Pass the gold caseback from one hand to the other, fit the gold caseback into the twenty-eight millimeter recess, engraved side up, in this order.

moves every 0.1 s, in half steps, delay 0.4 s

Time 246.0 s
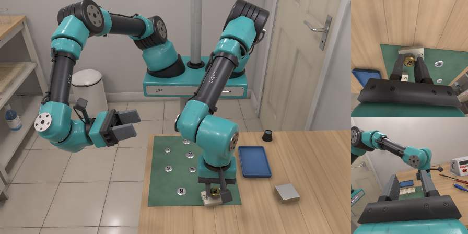C537 R467617405596474492491500400050 L520665385500600500400500509027

L500502500
hold
hold
L500500500500500500510
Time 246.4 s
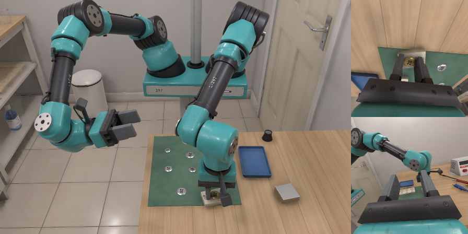C537 R467617405596474492491500400050 L520668385500600500400500509027

L500500500500500500506
hold
hold
L500498500
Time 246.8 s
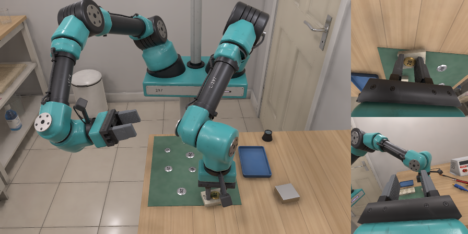C537 R467617405596474492491500400050 L520668385500600500400500509032

L500488500
L501476502500500500515
L501460504
L501450510500500500517
L501440520
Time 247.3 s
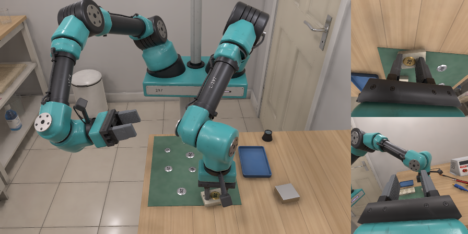C537 R467617405596474492491500400050 L520668385500600500400500509033

L503436526
L502442527
L502454527
L502472522
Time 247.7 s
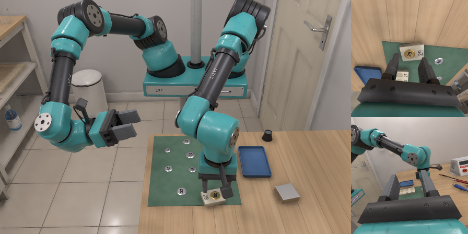C537 R467617405596474492491500400050 L520659387500600500400500509050

L502482514
R500500500 L501492507
hold
hold
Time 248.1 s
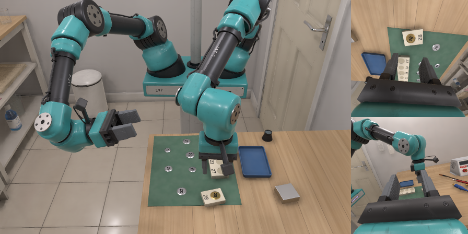C537 R467617405596474492492500400050 L520647392500600500400500509050

hold
hold
hold
hold
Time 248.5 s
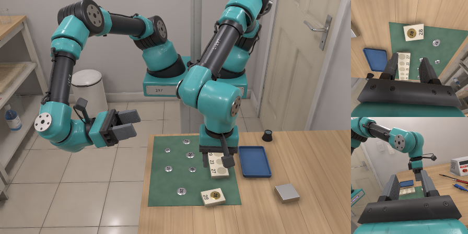C537 R467617405596474492491500400050 L521646394500600500400500509050

hold
hold
hold
hold
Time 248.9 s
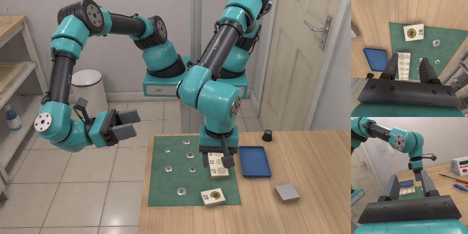C537 R467617405596474492491500400050 L521646394500600500400500509050

hold
hold
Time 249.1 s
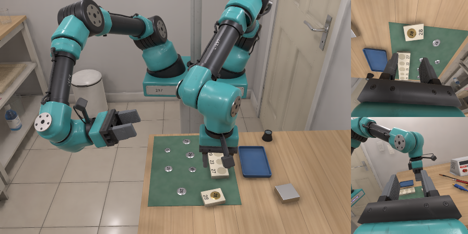C537 R467617405596474492491500400050 L521646394500600500400500509050

hold
hold
hold
hold
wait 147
done
